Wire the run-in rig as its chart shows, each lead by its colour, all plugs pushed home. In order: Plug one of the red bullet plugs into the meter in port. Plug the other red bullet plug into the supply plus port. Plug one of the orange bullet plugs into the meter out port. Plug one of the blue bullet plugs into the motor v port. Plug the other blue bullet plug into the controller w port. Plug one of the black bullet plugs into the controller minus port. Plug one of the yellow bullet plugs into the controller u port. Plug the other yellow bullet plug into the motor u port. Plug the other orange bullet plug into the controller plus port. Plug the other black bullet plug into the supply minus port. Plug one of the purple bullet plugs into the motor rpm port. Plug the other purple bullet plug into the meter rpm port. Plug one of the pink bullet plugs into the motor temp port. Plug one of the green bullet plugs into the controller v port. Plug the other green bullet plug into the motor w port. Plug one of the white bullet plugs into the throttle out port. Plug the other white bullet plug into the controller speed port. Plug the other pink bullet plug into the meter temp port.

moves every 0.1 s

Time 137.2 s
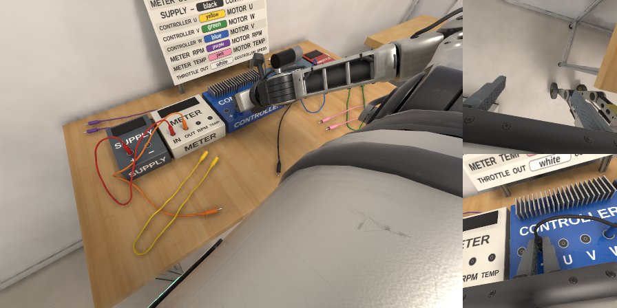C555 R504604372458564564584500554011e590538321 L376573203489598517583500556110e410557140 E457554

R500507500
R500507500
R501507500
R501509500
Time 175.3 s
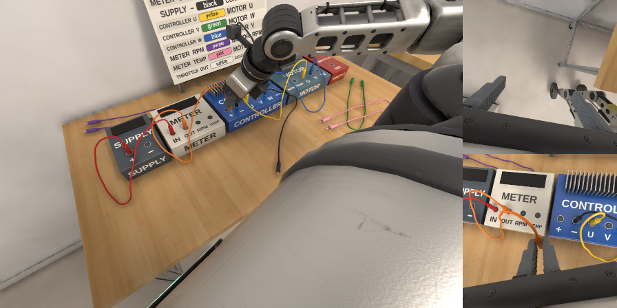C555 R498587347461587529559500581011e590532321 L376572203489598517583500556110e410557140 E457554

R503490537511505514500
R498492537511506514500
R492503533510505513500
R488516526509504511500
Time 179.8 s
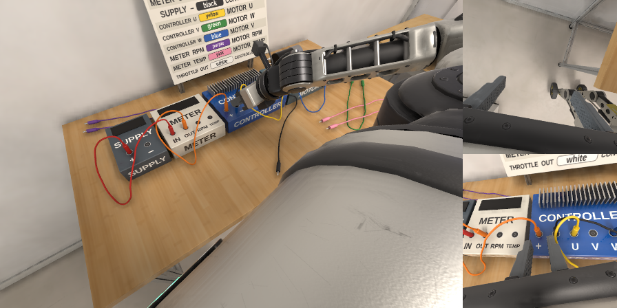C555 R504594360452572551573500569025e596531315 L376572203489598517583500556110e410557140 E457554

R514489490488510489500
R514490490488510489500
R514492489487510490500
R514494489487511491500
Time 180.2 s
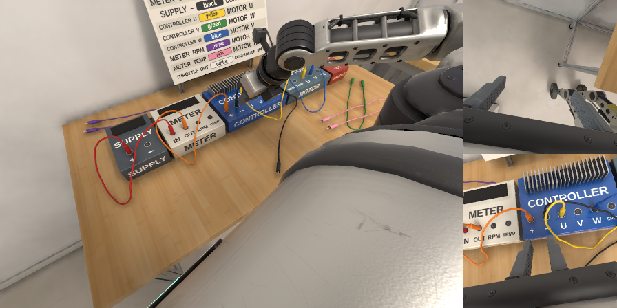C555 R509591355469585543581500559025e595531315 L376572203489598517583500556110e410557140 E457554

R514496490487511491500
R514498489486511491500
R514502488486510492500
R514504488486510493500
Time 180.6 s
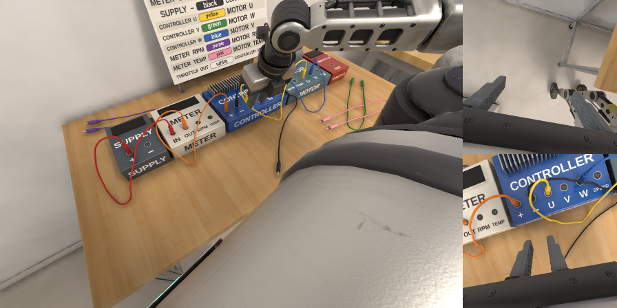C555 R516590350488596526590500544025e593531318 L376572203489598517583500556110e410557139 E457554

R514507487486511493500
R514509487485511494500
R514510487485510494500
R514510487485511495500
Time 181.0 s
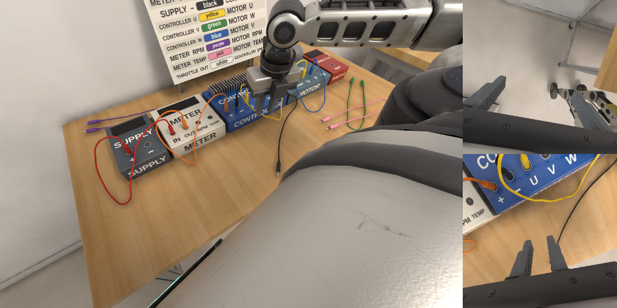C555 R522594344499600505596499529025e591532319 L376572203489598517583500556110e410557140 E457554

R514510486485511495500
R514510486484510496500
R512510486484510497500
R512510486485510498500
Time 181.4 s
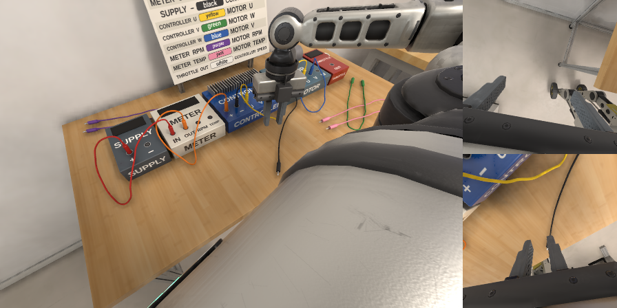C555 R527597339503599485599500515025e591532320 L376572203489598517583500556110e410557139 E457554

R511511487485510498500
R510512488485510499500
R509513489485510499500
R508513490486510500500
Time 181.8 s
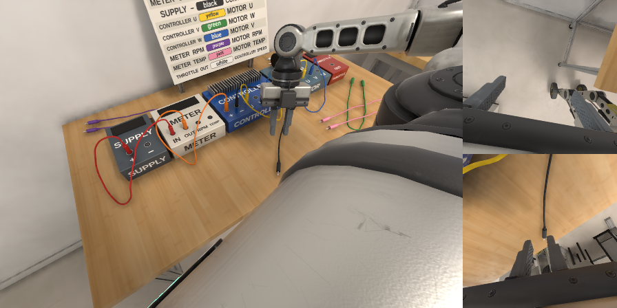C555 R532603333500592460600499499025e591532319 L376572203489598517583500556110e410557139 E457554

R507514491486509500500
R506516491487509501500
R504517492487509501500
R504516493488508501500
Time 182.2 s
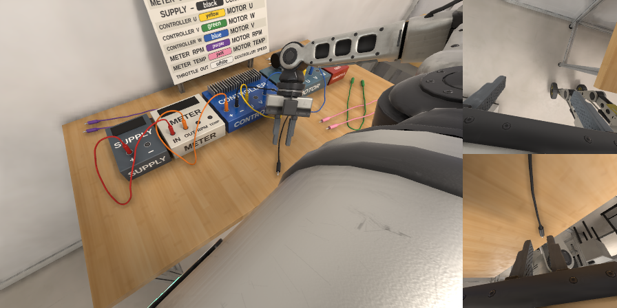C555 R534610329492582443599499485025e590533321 L376572203489598517583500556110e410557140 E457554

R503513495490507502500
R502510496493505502500
R502506497496503501500
R501502499
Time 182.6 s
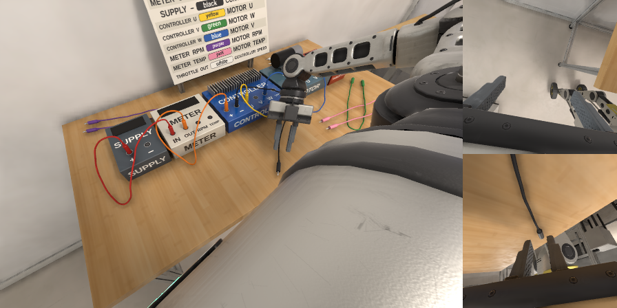C555 R535614328487576437598499479025e589535322 L376572203489598517583500556110e410557139 E457554

hold
hold
R498503493
R497507485500499500500
R497509480500499500500
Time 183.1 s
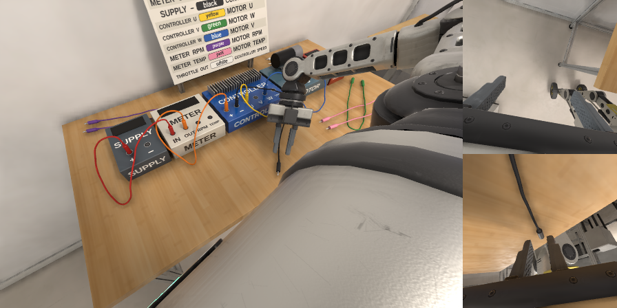C555 R534614326487576437598499479025e589535321 L376572203489598517583500556110e410557139 E457554

R497510481
R497512486
R498513493
R499510497
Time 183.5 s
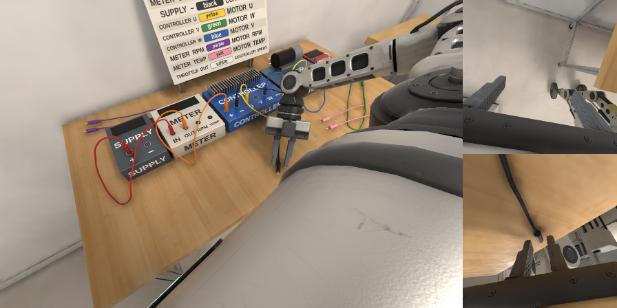C555 R533620319487576437598499480025e589535322 L376572203489598517583500556110e410557140 E457554

R500507499
hold
hold
hold
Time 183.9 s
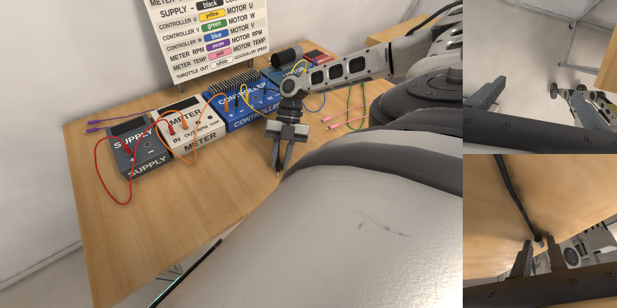C555 R533622318487576437598499480025e588536322 L376572203489598517583500556110e410557139 E457554

R500500501501500500475
hold
R500500500500500500500
hold
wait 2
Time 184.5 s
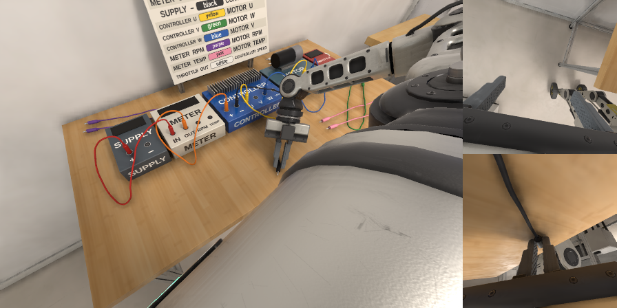C555 R533622319487577437598500480011e588536322 L376572203489598517583500556110e410557140 E457554

R500490500501499500500
R499478501503499500500
R493467501507497499500
R486463501510495498500
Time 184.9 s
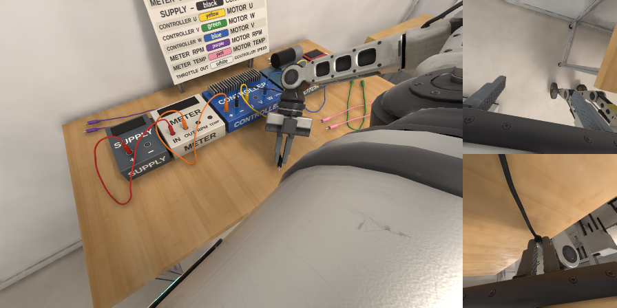C555 R533616319488579440598500481011e591533319 L376572203489598517583500556110e410557139 E457554

R477470501513493498500
R469480501515492498500
R464485501517491498500
R463486502517491499500
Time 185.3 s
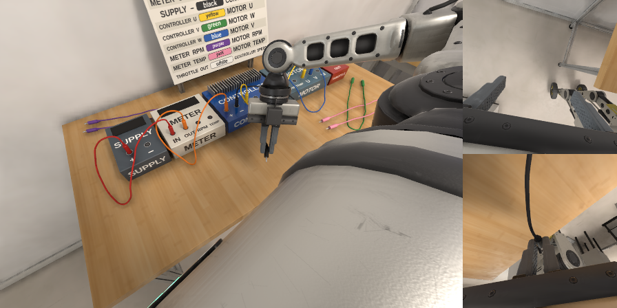C555 R520603319498591459600499494011e588534323 L376572203489598516583500556110e410557139 E457554

R463486502517492500500e474503522
R463487501517492501500e469501522
R462487502518491502500e465500522
R462488502517491502500
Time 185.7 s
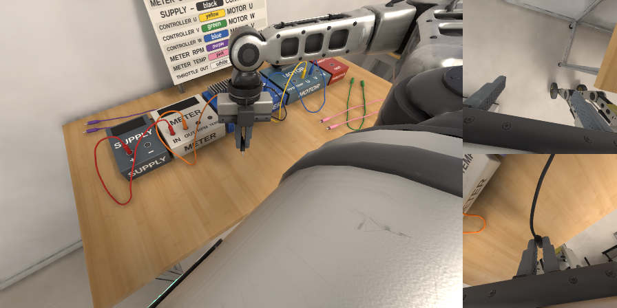C555 R504598320501599484600500506011e575535332 L376573203489598516583500556110e410557139 E457554

R461488502517492502500
R460489501517492503500
R459489502517491503500
R459490502517491504500
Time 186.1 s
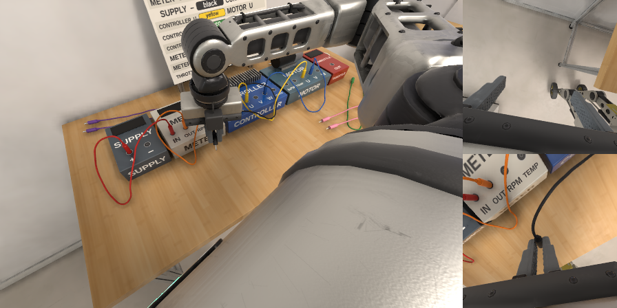C555 R487592321498600510598500519011e556535340 L376572203489598516583500556110e410557140 E457554

R458491501517492504500
R458491501517492505500
R457491501517491506500
R457491501517491506500
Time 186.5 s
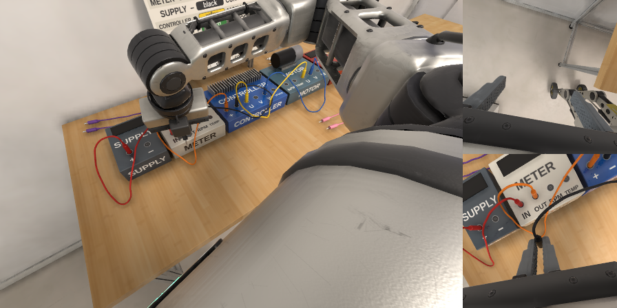C555 R471589322490595531596500529011e536534342 L376572203489598516583500556110e410557140 E457554

R456491501517491506500e456494495
R456490501516491507500e460492494
R458490504516491508500
R462492509516492508500
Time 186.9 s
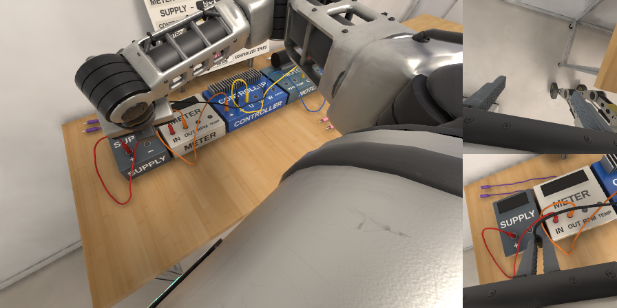C555 R450584323475581553590500543011e519531340 L376572203489598516583500556110e410556140 E457554

R469500516514492508500
R477511521512492508500
R488527516509494506500e502514500
R496538507506497503500e498520498
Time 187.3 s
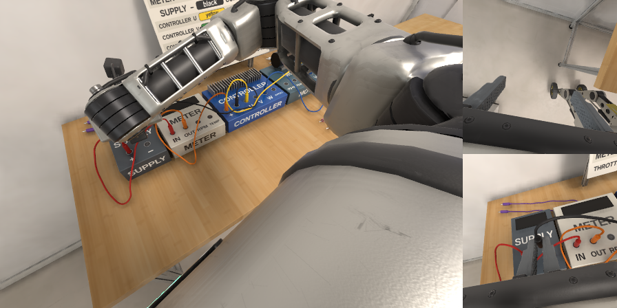C555 R439589330461567563585501552010e516535339 L376572203489598517583500556110e410557139 E457554

R500535500503498502500e497519497
R501526499501499501500
R501513500
R500505500500500500500
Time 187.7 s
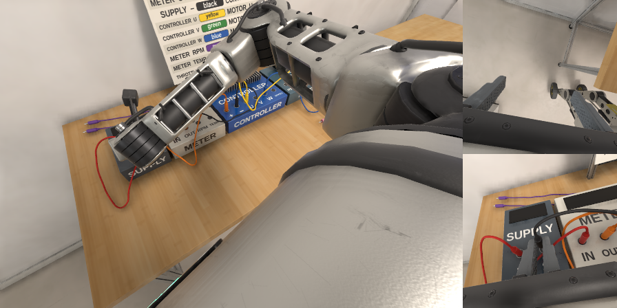C555 R439600330459564565584500554010e515542338 L376573203489598517583500556110e410557139 E457554

hold
hold
R501500500
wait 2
R500502501
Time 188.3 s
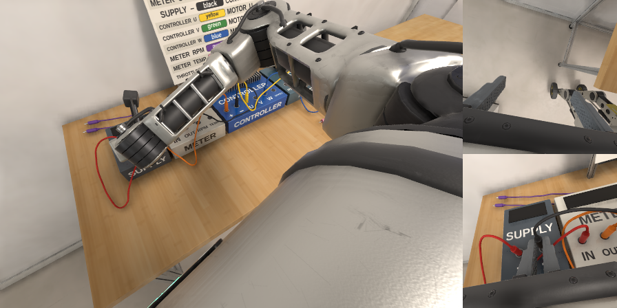C555 R439601330459564565584500554010e515542338 L376573203489598517583500556110e410557139 E457554

R500505501
R500506501
R500505500
R500505500
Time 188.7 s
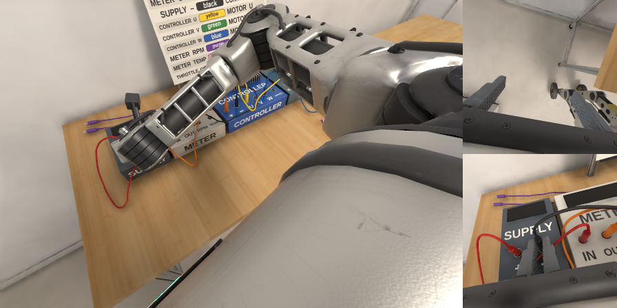C555 R439602331459564565584500554010e515543338 L376573203489598517583500556110e410557139 E457554

R500506500
R500507500
R500507500
R500507500
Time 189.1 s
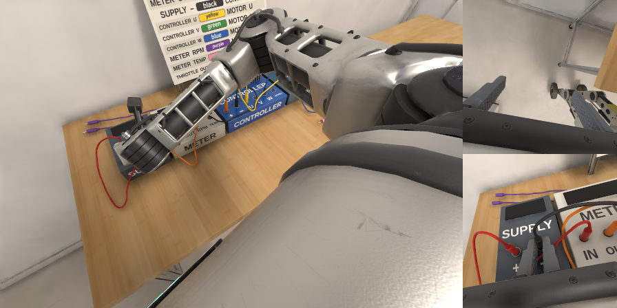C555 R439605331459564565584500554010e515545337 L376573203489598517583500556110e410557140 E457554

R500507500
R500509500
R500510500
R500511500
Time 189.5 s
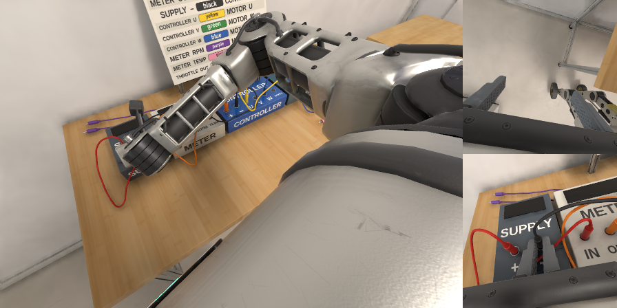C555 R439606331458563565584500553010e515546337 L376573203489598517583500556110e410557140 E457554

R500511500
R500513500
R500515500e498503499
R499501501499500499500e500499500
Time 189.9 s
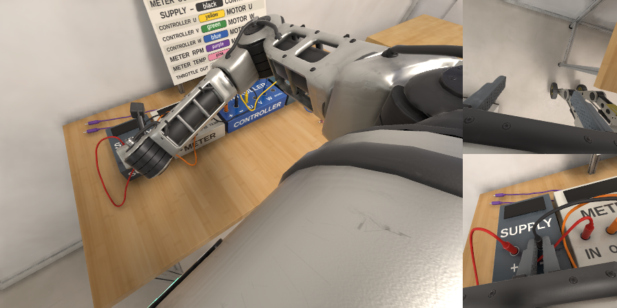C555 R439607331458562566585501553011e514547337 L376573203489598517583500556110e409557140 E457554

R500501500498500498500
hold
hold
hold
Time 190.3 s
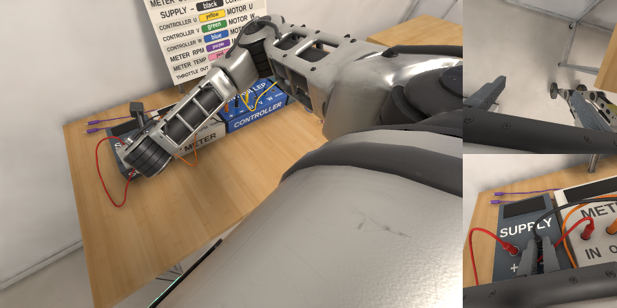C555 R439607331459563566585500553011e515547337 L376573203489598517583500556110e410557139 E457554

hold
R500501499499499499515
R501501499499499499513
hold
hold
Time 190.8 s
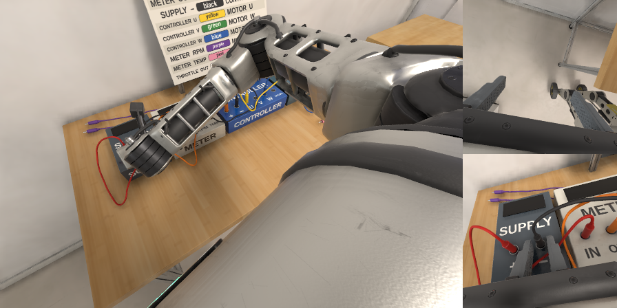C555 R440607330459564565584500554024e515547337 L376573203489598517583500556110e410557139 E457554

R500498500
R502494497
R505488492
R509480487499500499500
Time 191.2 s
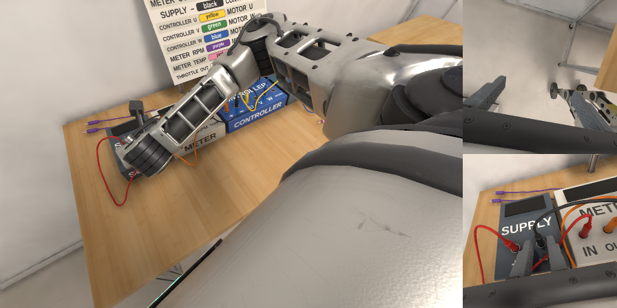C555 R441605329458564565584500554024e515546337 L376573203489598517583500556110e410557139 E457554

R511473483497500498500
R512468482494500497500e502482503
R512467482491500494500e502479503
R510470484490500493500e503480503
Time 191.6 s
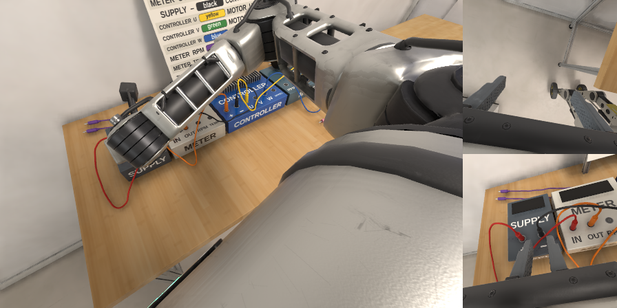C555 R446592321462571559584500554024e517539339 L376573203489598517583500556110e410557139 E457554

R508474487490500493500
R506480491492501494500
R504486493494500496500
hold
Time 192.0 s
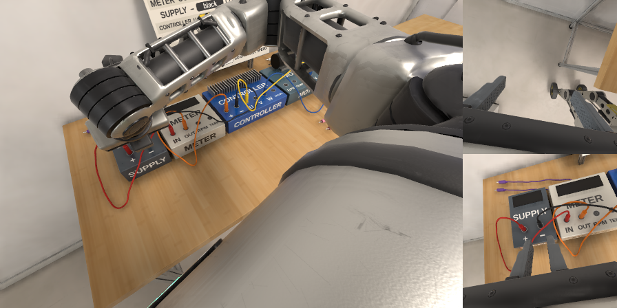C555 R448583317468580551584500554024e518533339 L376573203489598517583500556110e410557139 E457554

R501498499
R500500500
hold
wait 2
B500500504
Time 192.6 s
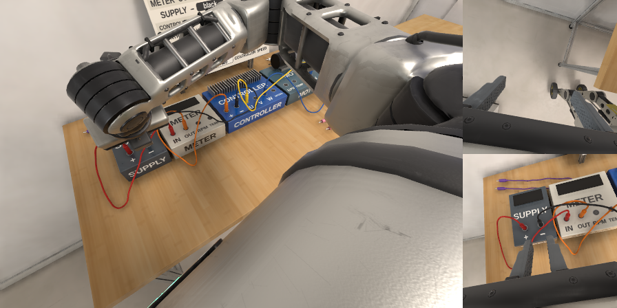C555 R449582316468581549584500554024e518533339 L376573203489598517583500556110e410557139 E457554

B500500516
B500500533
R499500499 L500500499 B500500549
L500500498 B500500560
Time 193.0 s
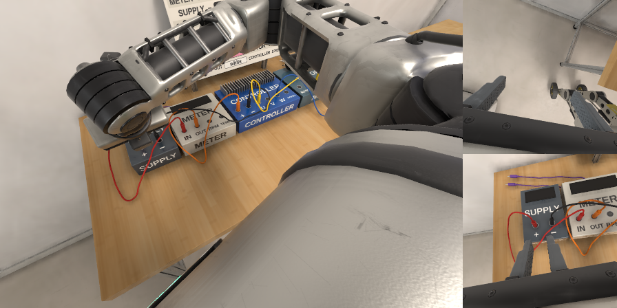C555 R448582316468581549584500554024e518533339 L376573203489598516583500556110e410557139 E457554

B500500566
B500500566
B500500562
B500500552
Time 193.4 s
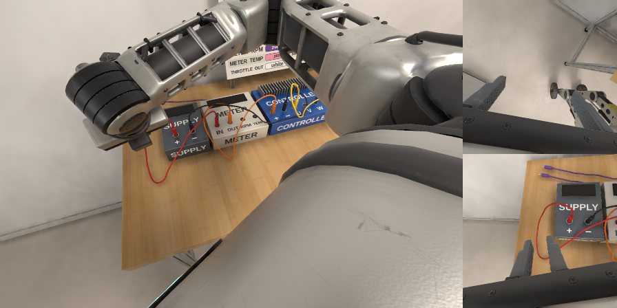C555 R448582316468581549584500554024e515533340 L376573203489598517583500556110e412557137 E457554

B500500538
L500500501 B500500521
hold
R501500501 L500500502
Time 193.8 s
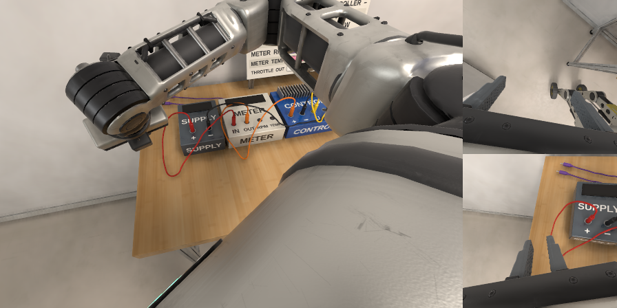C555 R448582316468581549584500554024e518533339 L376573203489598517583500556110e410557140 E457554

L500500501
hold
hold
R501500503498503499500
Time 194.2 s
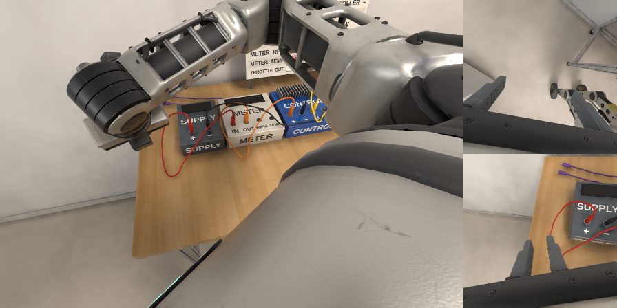C555 R449582316468581549584500554024e518533339 L376573203489598517583500556110e410557139 E457554

R501500508497507498500
R502500513495511497500
R502499515493513496500
R502499517491515496500
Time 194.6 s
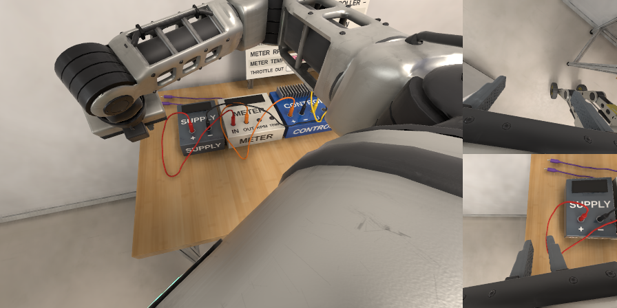C555 R449582321478586547591500542024e518533339 L376573203489598517583500556110e410557139 E457554

R502500518491516497500
R503500519491517497500
R503499519491517497500
R502499518490516498500
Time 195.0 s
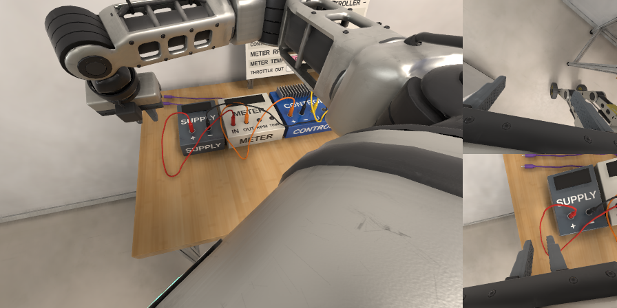C555 R450582329493592538598500518024e519534340 L376573203489598517583500556110e410557139 E457554

R501499518490516499500
R501500519491516500500
R501500519491516500500e504500501
R500500519490516501500e504499501
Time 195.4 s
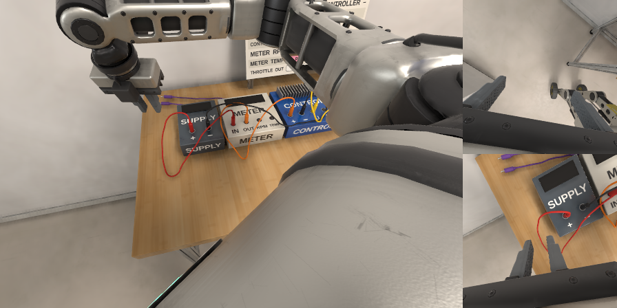C555 R451582336501596527600500497024e520535340 L376573203489598517583500556110e410557139 E457554

R500500519490516501500
R500501519491516502500
R499501520491516503500
R499501521491517503500
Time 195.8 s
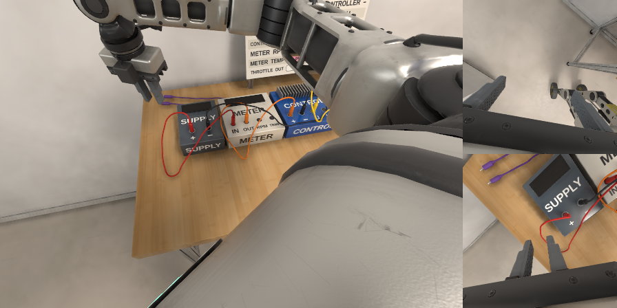C555 R451582344503599512596500473024e521536340 L376573203489598517583500556110e410557139 E457554

R499501521491517503500
R499502521492516504500
R499502521492516505500
R498502522492516505500
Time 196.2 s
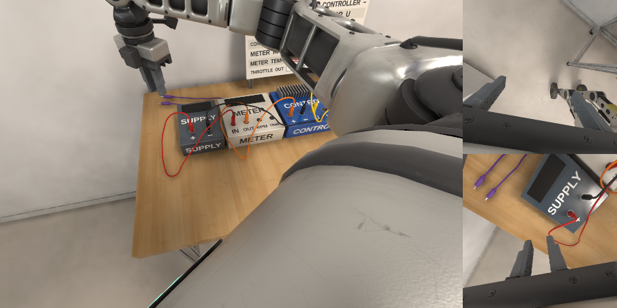C555 R450583354498600496585500448024e521537340 L376573203489598517583500556110e410557139 E457554

R497501522492516506500
R497501522493516506500
R498501522493516507500
R498501523494516507500
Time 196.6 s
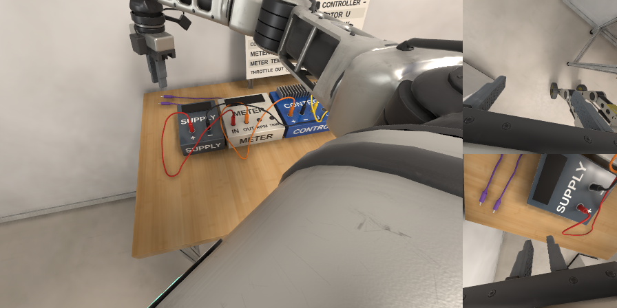C555 R449583364487598487570500429024e521539340 L376573203489598517583500556110e410557139 E457554

R497501523494517507500
R496501523494516508500
R496501523495516508500
R497502523496516508500
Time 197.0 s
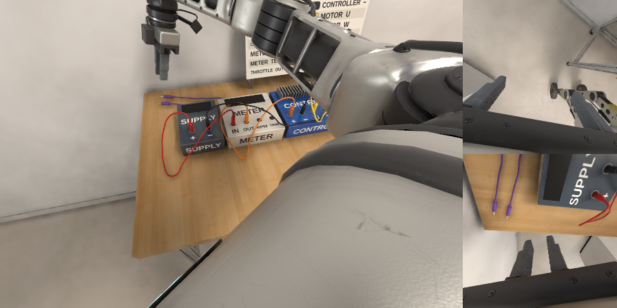C555 R448583374472594483551500414024e520540340 L376573203489598517583500556110e410557139 E457554

R497505522496516509500
R497509521497516509500
R497513519497516508500e507507500
R498519515498515508500
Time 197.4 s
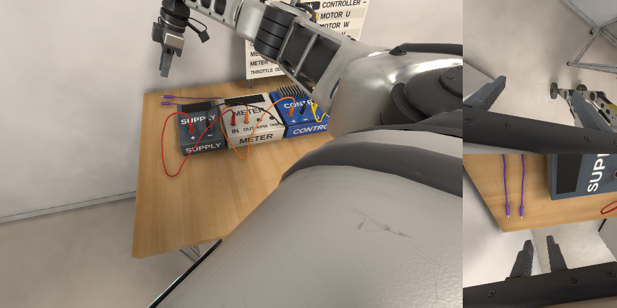C555 R447587383457589486529500404024e522543340 L376573203489598517583500556110e410557139 E457554

R498524513499514509500
R498530511499514509500
R498535509499514508500
R498538507499514508500
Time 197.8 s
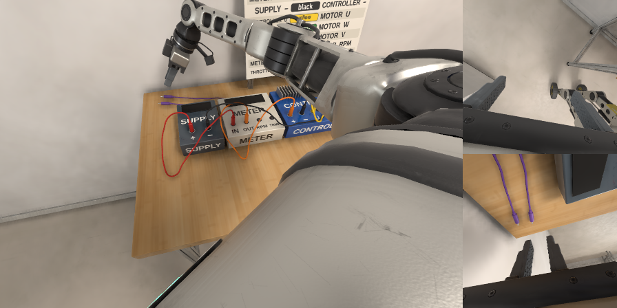C555 R446600388444583495508500400024e527551339 L376573203489598517583500556110e410557139 E457554

R498539505500513508500
R499532504500510506500
R499522503500507504500
R499511501
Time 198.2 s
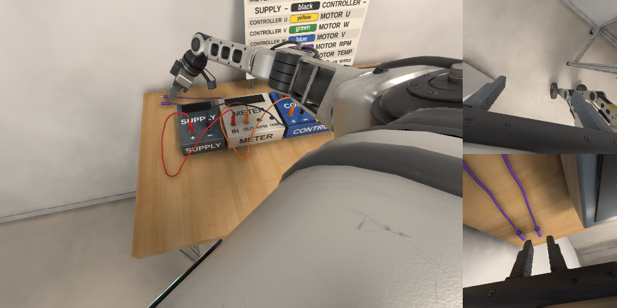C555 R445613389437577504493500400024e530559336 L376573203489598517583500556110e410557139 E457554

R500504500501501501500
hold
hold
R493503501500499500500
